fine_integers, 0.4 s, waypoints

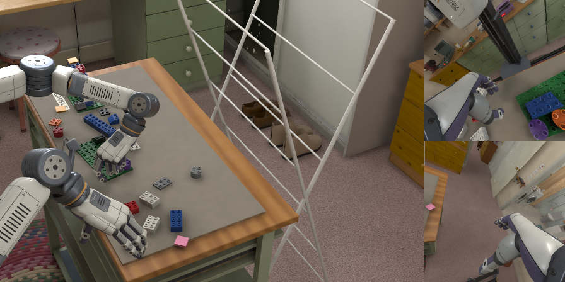R 616 -107 295, 0 0 -100, 100 0 0, 96, tips 15 -12 123, 21 106 124, 4 106 125, -13 107 122, -28 104 102. L 498 358 71, -1 0 -100, 70 72 -1, 41, tips 15 -19 124, 24 -75 126, 6 -75 126, -10 -40 66, -21 -39 59. Base. Camera 855 -947 1214, -5 79 -61, 100 9 4
61558,-10672,29483,22210,22216,-13,9600,1495,-1202,12307,2111,10564,12424,395,10632,12533,-1254,10667,12163,-2814,10435,10223,49844,35809,7090,-11802,-28975,66,4146,1498,-1877,12417,2374,-7519,12569,614,-7528,12555,-975,-4036,6559,-2130,-3903,5928,0,0,0

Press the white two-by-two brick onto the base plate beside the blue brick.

61549,-10677,29482,22213,22219,-3,9600,1492,-1200,12307,2112,10562,12425,393,10631,12533,-1256,10666,12164,-2816,10434,10224,56461,20113,7048,-11107,-29402,-51,4138,1506,-1859,12418,2369,-7512,12572,611,-7546,12560,-983,-4024,6608,-2070,-3911,5892,5,-6,-3
